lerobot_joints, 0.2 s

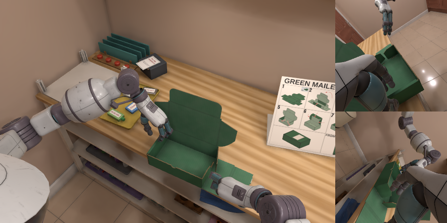R joints 77 74 -62 122 98 -35 -74, 629 -224 923, 57 15 -81, -11 99 10, 90, tips 21 3 153, 30 113 155, 5 113 155. L joints 76 41 -45 100 86 -82 -42, 697 139 908, 0 3 -100, -7 100 3, 30, tips 21 -33 153, 30 -83 155, 5 -83 154. Torso joints 437. Base. Camera 156 -316 1770, 56 40 -72, 55 -84 -4
{"right_j1.pos": 76.7, "right_j2.pos": 74.3, "right_j3.pos": -62.5, "right_j4.pos": 122.3, "right_j5.pos": 97.8, "right_j6.pos": -34.5, "right_j7.pos": -73.7, "right_grip.pos": 75, "right_thumb_x.pos": 21.2, "right_thumb_y.pos": 3.1, "right_thumb_z.pos": 153.3, "right_index_x.pos": 29.9, "right_index_y.pos": 113.1, "right_index_z.pos": 155.0, "right_middle_x.pos": 5.3, "right_middle_y.pos": 113.3, "right_middle_z.pos": 154.9, "left_j1.pos": 76.2, "left_j2.pos": 41.2, "left_j3.pos": -44.6, "left_j4.pos": 99.8, "left_j5.pos": 85.8, "left_j6.pos": -82.2, "left_j7.pos": -42.1, "left_grip.pos": 25, "left_thumb_x.pos": 21.2, "left_thumb_y.pos": -33.0, "left_thumb_z.pos": 153.2, "left_index_x.pos": 29.6, "left_index_y.pos": -83.0, "left_index_z.pos": 155.1, "left_middle_x.pos": 5.2, "left_middle_y.pos": -82.9, "left_middle_z.pos": 153.9, "t1.pos": 437.5, "forward.pos": 0.0, "left.pos": 0.0, "turn_left.pos": 0.0}

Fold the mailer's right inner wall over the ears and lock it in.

{"right_j1.pos": 76.6, "right_j2.pos": 74.3, "right_j3.pos": -62.5, "right_j4.pos": 122.3, "right_j5.pos": 97.9, "right_j6.pos": -34.5, "right_j7.pos": -73.8, "right_grip.pos": 76, "right_thumb_x.pos": 21.3, "right_thumb_y.pos": 2.9, "right_thumb_z.pos": 153.3, "right_index_x.pos": 29.9, "right_index_y.pos": 113.4, "right_index_z.pos": 154.9, "right_middle_x.pos": 5.4, "right_middle_y.pos": 113.6, "right_middle_z.pos": 154.9, "left_j1.pos": 76.6, "left_j2.pos": 41.1, "left_j3.pos": -45.4, "left_j4.pos": 100.8, "left_j5.pos": 84.0, "left_j6.pos": -82.4, "left_j7.pos": -39.3, "left_grip.pos": 29, "left_thumb_x.pos": 21.2, "left_thumb_y.pos": -30.5, "left_thumb_z.pos": 153.2, "left_index_x.pos": 29.6, "left_index_y.pos": -85.5, "left_index_z.pos": 154.1, "left_middle_x.pos": 6.2, "left_middle_y.pos": -85.4, "left_middle_z.pos": 153.9, "t1.pos": 437.4, "forward.pos": 0.0, "left.pos": 0.2, "turn_left.pos": 0.0}
